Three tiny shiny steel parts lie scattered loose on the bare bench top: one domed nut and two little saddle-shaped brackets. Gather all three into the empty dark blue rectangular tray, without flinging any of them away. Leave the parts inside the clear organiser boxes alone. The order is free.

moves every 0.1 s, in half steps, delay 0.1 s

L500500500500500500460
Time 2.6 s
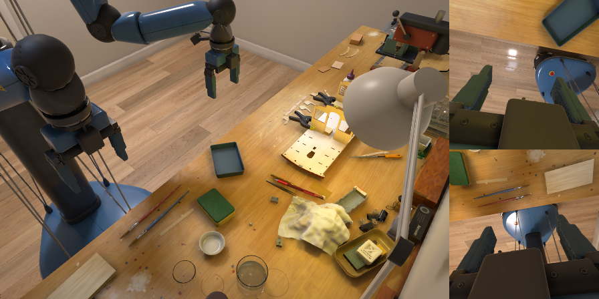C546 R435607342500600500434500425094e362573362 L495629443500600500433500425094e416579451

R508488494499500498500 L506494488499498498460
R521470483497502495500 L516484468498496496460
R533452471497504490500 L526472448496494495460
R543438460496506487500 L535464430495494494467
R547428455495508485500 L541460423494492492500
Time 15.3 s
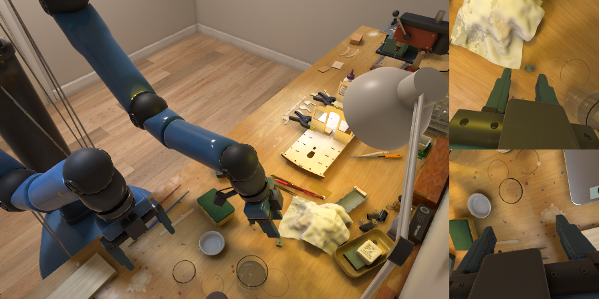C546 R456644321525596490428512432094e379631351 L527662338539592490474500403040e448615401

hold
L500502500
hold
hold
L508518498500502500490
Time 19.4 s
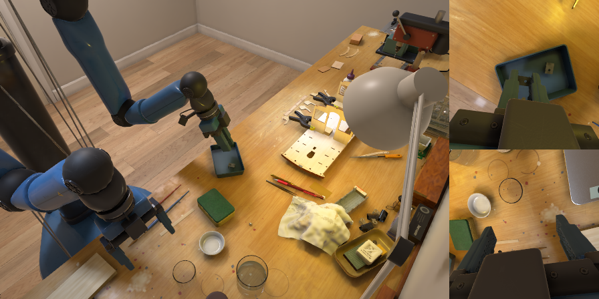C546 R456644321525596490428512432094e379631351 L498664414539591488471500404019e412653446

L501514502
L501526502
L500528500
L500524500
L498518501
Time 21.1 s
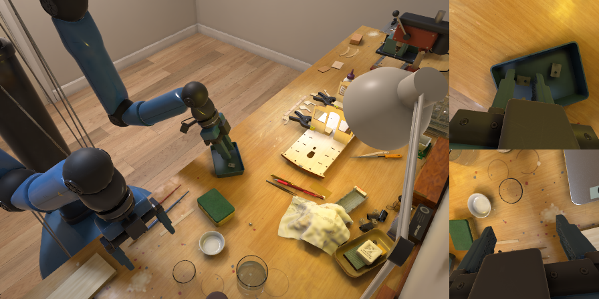C546 R456644321525596490428512432094e379631351 L499672414539591489471500404029e409653448

L506442462500502500500
L513452430501504502500
L519470409502506504500
L522488398500506504500
L521498395500506504500
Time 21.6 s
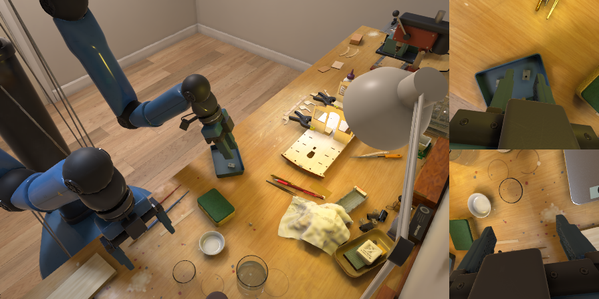C546 R456644321525596490428512432094e379631351 L501659400538592488469501405032e421650439

L519498396501506502500
L521498395501506502500
L522500397499506503500
L522504397499506503500
L519508400499506503500
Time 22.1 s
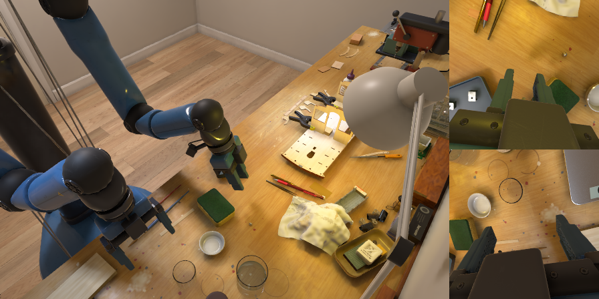C546 R456644321525596490428512432094e379631351 L508659368534593487463500407032e434638420

L515512415499506503500
L512516437
L509510467
L502504490500502500500
hold
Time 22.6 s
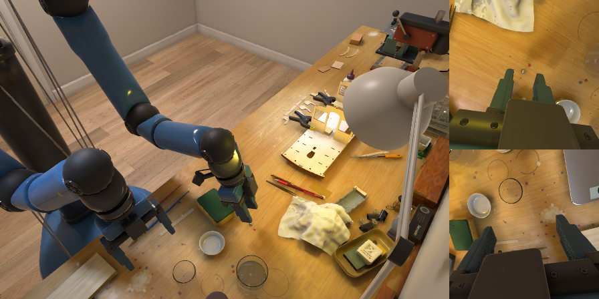C546 R456644321525596490428512432094e379631351 L511662351532594486460500408032e438632412

hold
L501500502
hold
L501500502
hold
L501498502
hold
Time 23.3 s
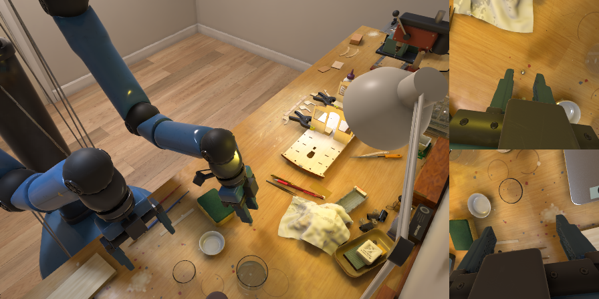C546 R456644321525596490428512432094e379631351 L511663351531594486460500408032e438632412

hold
hold
L505514496500500500491
L511530490
L510534493
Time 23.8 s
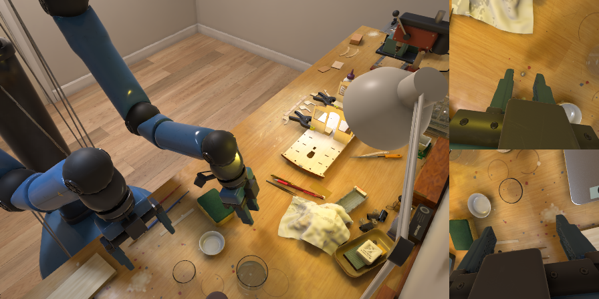C546 R456644321525596490428512432094e379631351 L513666350531594486460500408032e438631411

L505530497
L502526499
L500522500
L500514500
L500510500
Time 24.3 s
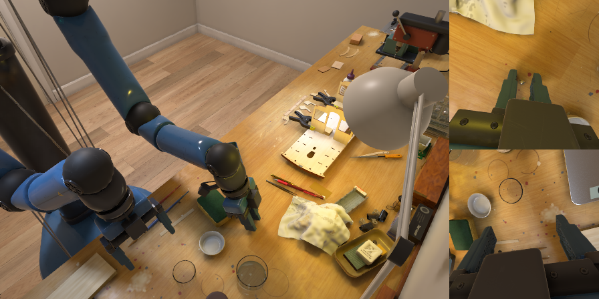C546 R456644321525596490428512432094e379631351 L513672350531594486460500408023e438631412

hold
L498502501
L498500501498500501484
hold
hold
